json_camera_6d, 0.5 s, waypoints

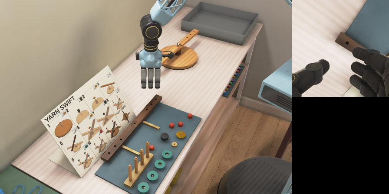R 22 -77 1418, 1 74 67, -1 67 -74, 41, tips 0 -33 176, 30 31 178, 0 31 178, -30 31 178. Base. Camera 1006, -1 -76 -65
{"arm": {"position": [0.022, -0.077, 1.418], "rotation": [1.000, 0.000, -0.012, -0.008, 0.668, -0.744], "gripper": 0.041, "thumb": [0.000, -0.033, 0.176], "index": [0.030, 0.031, 0.178], "middle": [0.000, 0.031, 0.178], "ring": [-0.030, 0.031, 0.178]}, "base": [0.000, 0.000, 0.000]}

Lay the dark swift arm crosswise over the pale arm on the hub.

{"arm": {"position": [-0.022, -0.005, 1.350], "rotation": [0.844, -0.355, 0.403, 0.537, 0.567, -0.624], "gripper": 0.040, "thumb": [0.000, -0.033, 0.176], "index": [0.030, 0.030, 0.178], "middle": [0.000, 0.030, 0.178], "ring": [-0.030, 0.030, 0.178]}, "base": [0.000, 0.000, 0.000]}
